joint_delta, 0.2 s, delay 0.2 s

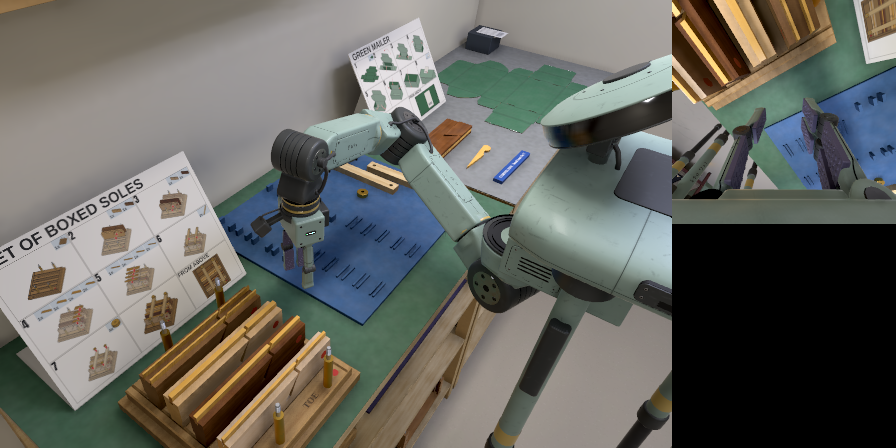R joints 20 114 -62 106 -58 107 35, 529 259 158, 0 1 -100, 88 -47 0, 46. Torso joints 601. Base. Camera 92 779 831, 44 -63 -64, -80 -59 3

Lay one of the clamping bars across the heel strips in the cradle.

R650463518535487521500500
